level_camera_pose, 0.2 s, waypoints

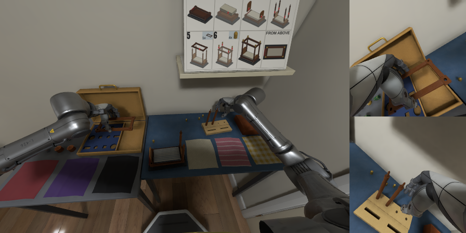R 290 518 547, -9 100 4, -30 -6 95, 32, tips 15 26 134, 26 75 136, 7 75 135, -11 44 71. L -310 449 405, 11 99 1, 6 0 -100, 82, tips 10 0 134, 25 -98 135, 7 -99 135, -11 -98 131. Base. Head -4 45. Camera 632, 0 71 70, 100 0 0
R572629387491600504470494595032t500500500i500500500m500500500r500500500 L423612351511599501506500400082t500500500i500500500m500500500r500500500 B500500500 E500500

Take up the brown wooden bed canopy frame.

R571629386491600504470494595028t501504499i500498500m500499500 L423612351511599501506500400067t501487501i500506500m500502500r500502500
